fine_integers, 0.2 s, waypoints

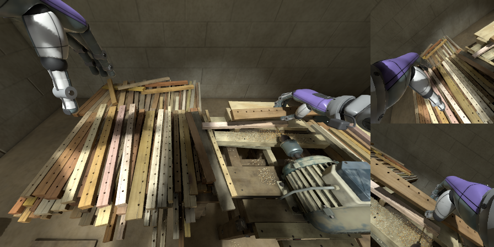R 633 -356 94, 41 13 -90, 89 17 43, 32, tips 15 23 124, 21 70 125, 4 70 125, -12 69 122. L 471 158 285, 0 0 -100, -100 0 0, 96, tips 15 12 123, 21 -106 124, 4 -106 125, -13 -107 122. Camera 276 0 386, 71 0 -71, 0 -100 0
63267,-35628,9365,18095,22065,5436,3229,1528,2276,12408,2078,7018,12512,376,6994,12487,-1232,6918,12171,47133,15800,28455,22182,-22216,43,9600,1507,1201,12308,2107,-10570,12422,400,-10624,12529,-1251,-10686,12156

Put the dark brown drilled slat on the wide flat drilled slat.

60110,-33180,9571,16450,22327,7197,1740,1618,5681,11210,2034,5046,11913,416,6049,12179,-1236,6351,12002,47134,18302,29255,22223,-22212,0,9600,1507,1201,12308,2107,-10570,12422,400,-10624,12529,-1251,-10686,12156
